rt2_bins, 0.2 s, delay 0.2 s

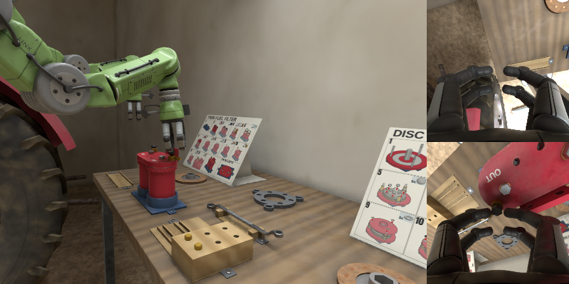R 512 -51 975, 12 -7 -99, 50 87 0, 18, tips 18 -17 131, 18 17 131, -18 17 131, -18 -17 131. L 529 458 1032, 0 0 -100, -24 -97 0, 15, tips 19 15 131, 18 -16 131, -18 -15 131, -18 16 131. Base. Camera 195 -734 1109, 54 83 -14, 84 -54 2

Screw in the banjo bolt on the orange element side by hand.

0 127 134 127 128 128 218 219 128 128 128 128 128 128 128 128 128 128 128 128 128 128 128 128 128 128 224 128 128 128 128 128 128 128 128 128 128 128 128 128 128 128
